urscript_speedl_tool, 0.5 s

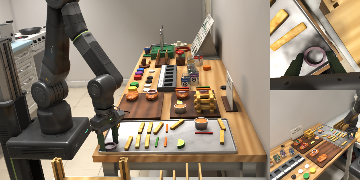R -149 562 991, 0 100 0, -65 0 -76, 56. Base. Camera 580, -3 34 94, 100 9 0

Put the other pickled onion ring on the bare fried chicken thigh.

speedl(in_tool([-0.001, 0.000, 0.000, 0.00, 0.00, 0.00]), a=5)
rq_move(140)
set_base([0.000, 0.000, 0.000])
